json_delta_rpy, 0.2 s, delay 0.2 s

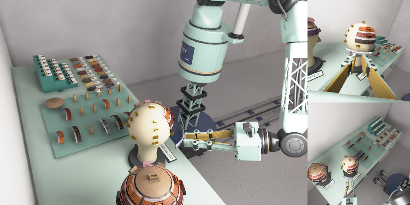R 560 611 162, 68 -67 -30, -69 -72 3, 22. Camera 1041 1067 788, -44 -68 -59, -87 50 8

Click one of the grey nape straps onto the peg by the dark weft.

{"arm": {"position": {"x": 7.1, "y": -6.7, "z": 1.7}, "rotation": {"roll": -0.3, "pitch": -0.4, "yaw": -0.8}, "grip": 0.00}}
